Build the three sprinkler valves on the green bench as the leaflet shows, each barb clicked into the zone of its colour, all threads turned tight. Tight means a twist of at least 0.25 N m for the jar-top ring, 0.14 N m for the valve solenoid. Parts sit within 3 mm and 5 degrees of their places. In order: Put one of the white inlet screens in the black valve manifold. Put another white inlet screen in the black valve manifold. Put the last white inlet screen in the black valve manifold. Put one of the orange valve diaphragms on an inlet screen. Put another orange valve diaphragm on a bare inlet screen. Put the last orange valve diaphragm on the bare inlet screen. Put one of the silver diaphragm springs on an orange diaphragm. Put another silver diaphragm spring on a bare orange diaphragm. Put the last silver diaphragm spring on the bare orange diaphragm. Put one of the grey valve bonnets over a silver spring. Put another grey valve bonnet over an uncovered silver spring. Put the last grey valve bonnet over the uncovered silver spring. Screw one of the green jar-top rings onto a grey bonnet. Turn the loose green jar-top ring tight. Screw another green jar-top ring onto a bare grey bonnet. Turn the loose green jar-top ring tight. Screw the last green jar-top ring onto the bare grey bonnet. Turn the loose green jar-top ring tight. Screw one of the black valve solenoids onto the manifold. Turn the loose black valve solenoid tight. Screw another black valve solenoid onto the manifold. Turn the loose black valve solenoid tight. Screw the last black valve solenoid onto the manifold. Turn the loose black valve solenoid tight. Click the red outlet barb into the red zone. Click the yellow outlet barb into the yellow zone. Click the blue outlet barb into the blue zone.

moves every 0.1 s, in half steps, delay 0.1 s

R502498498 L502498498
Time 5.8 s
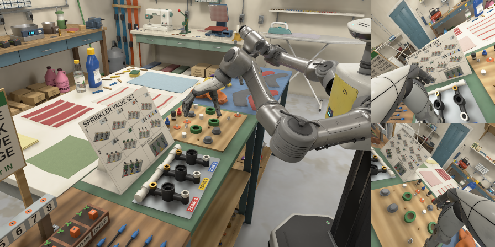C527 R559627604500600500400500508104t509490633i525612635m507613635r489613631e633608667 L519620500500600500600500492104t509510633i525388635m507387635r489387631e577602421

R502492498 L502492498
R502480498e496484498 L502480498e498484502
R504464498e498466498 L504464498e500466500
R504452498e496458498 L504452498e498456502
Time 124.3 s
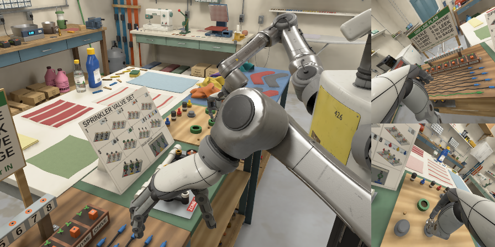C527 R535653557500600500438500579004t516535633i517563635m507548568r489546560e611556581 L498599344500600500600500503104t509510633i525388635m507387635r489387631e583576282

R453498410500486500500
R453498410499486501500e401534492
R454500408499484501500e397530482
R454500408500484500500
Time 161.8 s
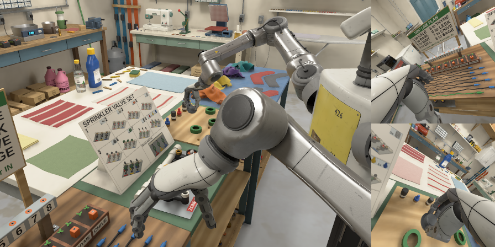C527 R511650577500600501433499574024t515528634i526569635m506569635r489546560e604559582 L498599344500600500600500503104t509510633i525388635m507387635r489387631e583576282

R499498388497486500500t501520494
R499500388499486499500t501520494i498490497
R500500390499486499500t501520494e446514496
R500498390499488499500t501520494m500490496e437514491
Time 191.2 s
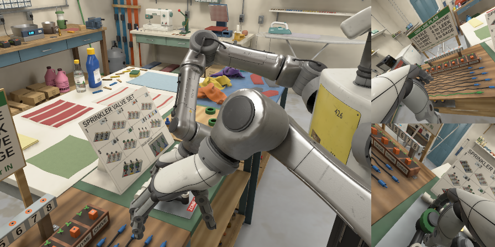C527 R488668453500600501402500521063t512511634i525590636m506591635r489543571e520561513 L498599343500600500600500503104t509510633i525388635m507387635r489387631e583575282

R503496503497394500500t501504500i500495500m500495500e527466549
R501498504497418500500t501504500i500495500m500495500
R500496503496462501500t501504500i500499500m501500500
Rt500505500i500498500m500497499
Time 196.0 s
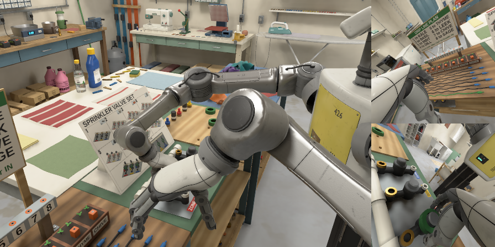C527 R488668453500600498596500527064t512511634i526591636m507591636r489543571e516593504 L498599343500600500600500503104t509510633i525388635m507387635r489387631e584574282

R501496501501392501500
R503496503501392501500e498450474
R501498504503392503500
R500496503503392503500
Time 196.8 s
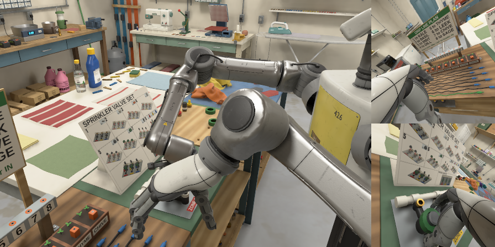C527 R488668453500600500455500590064t512511634i526591636m507591636r489543571e516570501 L498599343500600500600500503104t509510633i525388635m507387635r489387631e583575282

R503496503500394500500e516454551
R503498503500394500500
R503498500499394501500t501504500i500497500m500496500
R503498503497392500500t501505500i500495500m500495500
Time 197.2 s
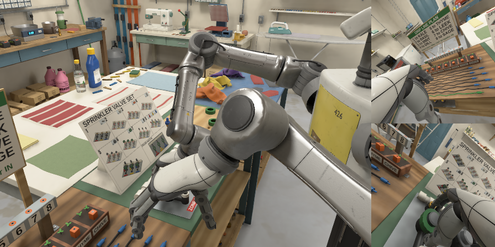C527 R488668453501600501408500538064t512511634i526591636m507591636r489543571e519562510 L498599343500600500600500503104t509510633i525388635m506387635r489387631e583575282

R501496504497392500500t501505500m500495500e531470567
R503496503497394500500t501504500i500495500m500495500
R503496503497418500500t501504500i500495500m500494500
R500496503497462500500i499500500m500499500
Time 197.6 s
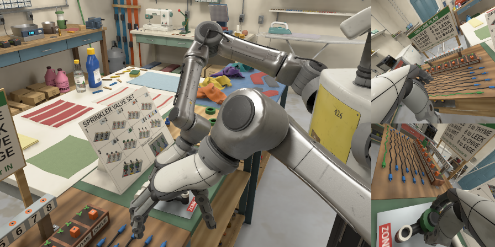C527 R488668453500600502409501458054t513516634i526586636m507587636r489543571e525555523 L498599344500600500600500503104t509510633i525388635m507387635r489387631e583575282

Rt500504500i499497500m500497499
Rt501517498i499492499m500492498r500500498
Rt502528494i499485498m500486496r500500497
R503498500497524500500t502532492i499484497m500484495r500500497
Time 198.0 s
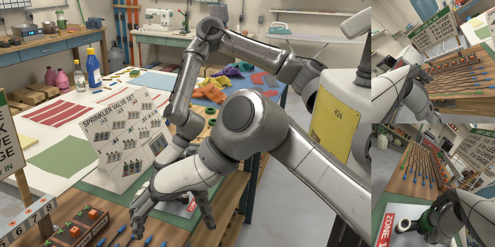C527 R488668453500600501418501443052t513517634i526585636m507585636r489543571e526553523 L498599343500600500600500503104t509510633i525388635m507387635r489387631e584575282

R503498500499568499500t503532492i498483497m500482495r500500497e486538494
R503498500500598500500t503532492i498483497r500500497
R501498499501608501500t502532492r500500497e468540440
R503498500501608501500t503532492r500500497
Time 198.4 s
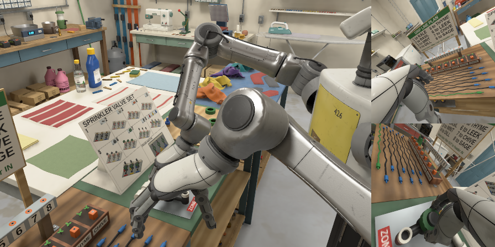C527 R488668453501600500401501483049t513518634i526584636m507585635r489543567e524559522 L498599344500600500600500503104t509510633i525388635m507387635r489387631e584575282

R503498500501608501500t503532492r500501497
R503498500501610501500t503532492r500501497
R501498501501610501500t503532492e479540429
R501498501500608500500t503532492r500501498
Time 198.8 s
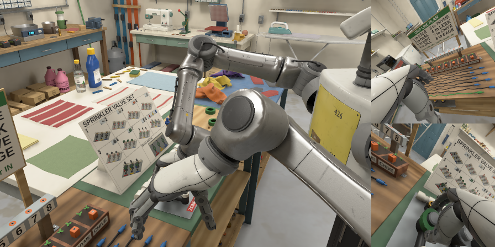C527 R488668453500600499421501561049t513518634i527584636m507584635r489544563e518567507 L498599343500600500600500503104t509510633i525388635m507387635r489387631e583575282

R503498500501608499500t503532492
R504498502501608499500t503532492r500501499
R504498502501608501500t503532492r500502499
R504498502500606500500t503532492e496546479
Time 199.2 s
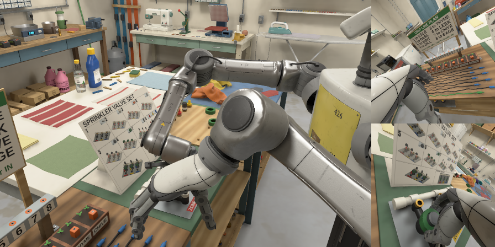C527 R488668453500600499491501600049t513518634i527584636m507584636r489545561e515577497 L498599343500600500600500503104t509510633i525388635m507387635r489387631e583575282

R504498502500606500500t503532492e498532486
R504498502500606500500t503532492
R504498502500606500500t503532492
R504498502499606499500t503532492
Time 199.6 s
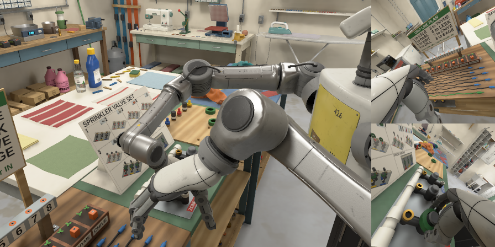C527 R488668453499600500567500574049t513518634i527584636m507584636r489547560e515585496 L498600343500600500600500503104t509510633i525388635m507387635r489387631e584574282

R504498502497606500500t503532492m499484496
R504498502499606501500t503533492
R504498502500606500500t503533492
R504498502497606500500t503533492
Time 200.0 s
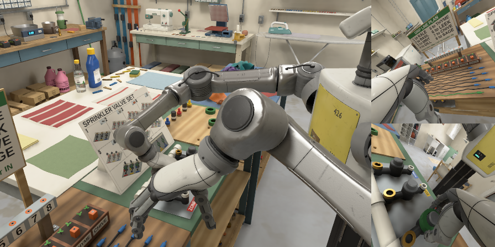C527 R488668453499600501600501501049t513518634i527583636m507584636r489547560e517593507 L498599344500600500600500503104t509510633i525388635m507387635r489387631e584574282

R504498502497606500500t503533492
R504498502497608500500t503533492
R504498502499608501500t503533492
R504500502497608503500t503533492
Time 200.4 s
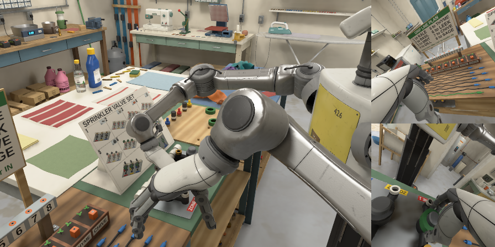C527 R488668453500600502569501428049t513518634i527583636m507584636r489547560e523596528 L498599344500600500600500503104t509510633i525388635m507387635r489387631e584574282

R504500502497606503500t503533491
R504498502496582501500t501517497i499492499m500492498
R503498500496540501500t500500501i501500500m500499500
Rt500499500i500501500m500501500
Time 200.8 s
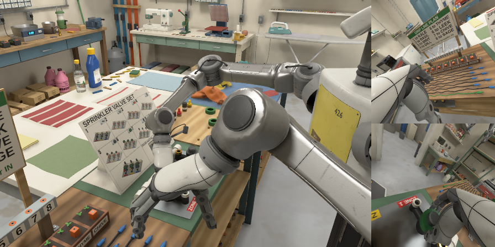C527 R488668453501600501501501400050t513517634i527583636m507584636r489547560e531591543 L498599344500600500600500503104t509510633i525388635m507387635r489387631e584574282

hold
R504498502500476503500t500501500i499501500m500501500
R504498502501436501500t500500499i500501500m500501500
R501500501500408500500t499496500i500505500m500505500
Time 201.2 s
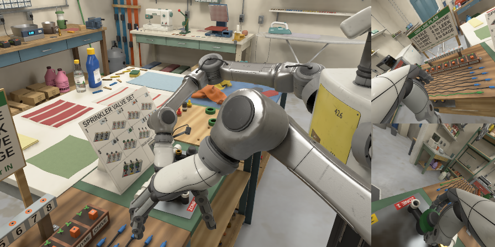C527 R488668453500600500503500400054t513515634i527585636m507586636r489547560e532591544 L498599344500600500600500503104t509510633i525388635m507387635r489387631e584574282

R500500500500400500500t499493499i500507499m500508499r500498505
R501500499500398500500t499495500i499505500m500506500
R501496499503398500500t500499500m500501500r500499506
R503496500503398500500m500498500r500499506
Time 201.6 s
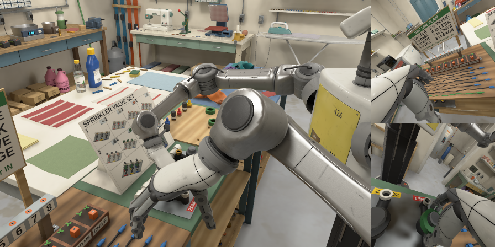C527 R488669453500600499569499427066t512510634i526591635m507593635r489545564e524597529 L498599344500600500600500503104t509510633i525388635m507387635r489387631e583574282

R503496500503398500500i500499500r500499505
R503498500503398500500r500499504
R501498501504398502500r500499502
R501498501503398503500
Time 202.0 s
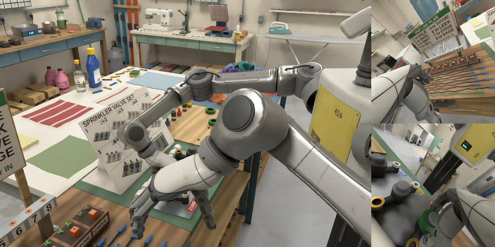C527 R488668453500600498600500496064t512511634i526591636m507591635r489544570e517595509 L498599343500600500600500503104t509510633i525388635m507387635r489387631e584574282

R501496501501398501500
R501496501504398502500
R501498501504400502500e494454456
R501498501501400501500
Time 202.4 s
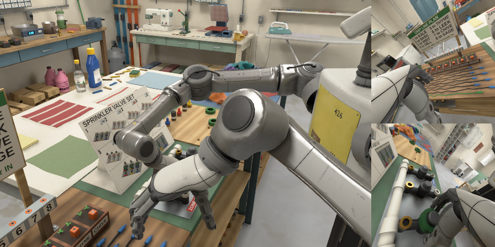C527 R488668453500600499575501567064t512511634i526591636m507591635r489543571e515588498 L498599343500600500600500503104t509510633i525388635m506387635r489387631e584574282

R500496503501398501500
R501494504501398501500
R503496503501400501500
R503498503501400501500
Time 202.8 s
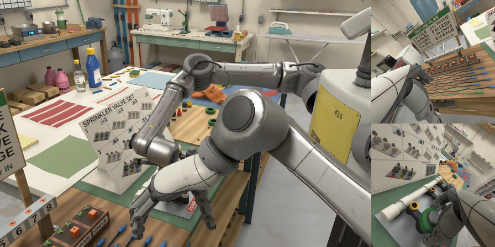C527 R488668453501600499507501600064t512511634i526591636m507591635r489543571e515578496 L498599343500600500600500503104t509510633i525388635m507387635r489387631e583575282

R501498501501400501500
R501496501500400500500
R503496503499402501500
R503498503499402501500
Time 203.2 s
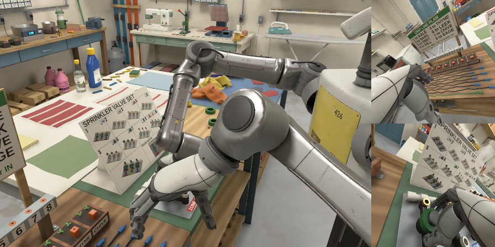C527 R488668453501600500435500576064t512511634i526591636m507591635r489543571e517568502 L498599343500600500600500503104t509510633i525388635m506387635r489387631e583575282

R503498503499400501500
R501498504497400500500t501503500i500497500m500496500e525468567
R503496503499402499500t501505500i500495500m500495500
R503496503497402500500m500495500
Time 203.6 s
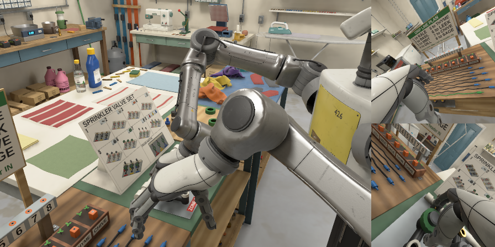C527 R488668453501600501400501500061t512512634i526589636m507589635r489543571e522558518 L498599344500600500600500503104t509510633i525388635m507387635r489387631e583575282

R501498501497400500500t501504500i500495500m500495500e523466533
R500498503497424500500t501504500i499500500m501500500
R500496503497466500500t501504500
R500496503497492500500t500506499i500497499m500497499
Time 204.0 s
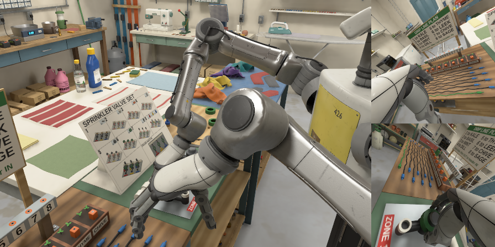C527 R488668453500600501418501443054t513516634i526586636m507586636r489543571e526553522 L498599344500600500600500503104t509510633i525388635m507387635r489387631e583575282

Rt501517498i500490499m499490498r500500497
Rt502529494i499484498m499485496
R501498501499524499500t502532493i498484498m500485496r500500497
R501498501500564500500t503533492i498484497m500484496r500500497e489538505
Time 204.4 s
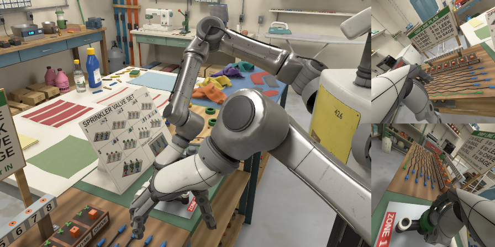C527 R488668453500600500420500440051t513517634i526584635m507585635r489543569e526552522 L498599343500600500600500503104t509510633i525388635m507387635r489387631e583575282

R503498503500592500500t503533491r500500497
R501500501500600500500t503533492i498484497m499484496r500500497e472540453
R501500501501600501500t503532492r500501497
R501498501501600501500t503532492r500501497
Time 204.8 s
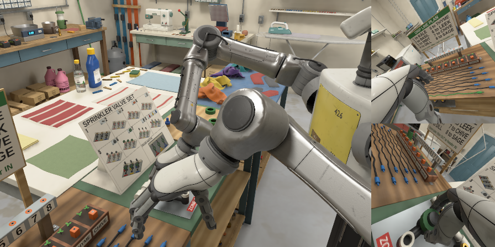C527 R488668453501600499400501496050t513518634i526583635m507585635r489543565e522560519 L498599343500600500600500503104t509510633i525388635m507387635r489387631e584575282

R503498503501602499500t503533492r500501497
R503500503501602499500t503533492e479534432
R503500503503600500500t503533492r500501498
R504498502503598500500t503533491
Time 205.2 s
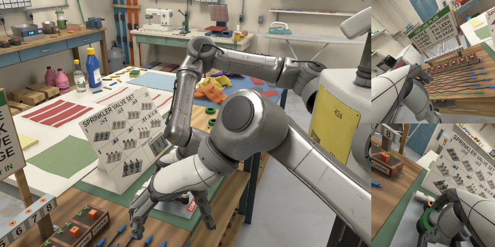C527 R488668453500600499426501567050t513518634i526583635m507584635r489545562e517567505 L498600343500600500600500503104t509510633i525388635m507387635r489387631e583575282

R504498502500598500500t503533491r499502499
R506500503500598500500t503532492i498483497
R506498503500598500500t503532492
R504498502500598500500t503532492
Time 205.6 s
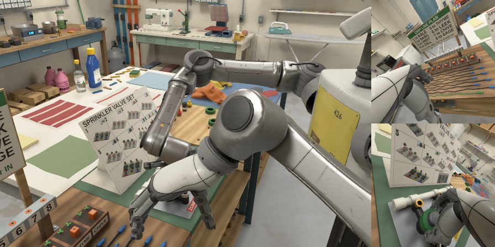C527 R488668453500600500493500600050t513518634i526584635m507585635r489546560e515577497 L498599344500600500600500503104t509510633i525388635m507387635r489387631e583575282

R506500503499600499500t503532492e498532486 Le494502503
R506500503497600500500t503532492
R506498500499598501500t503533492
R504498502500598500500t503532492
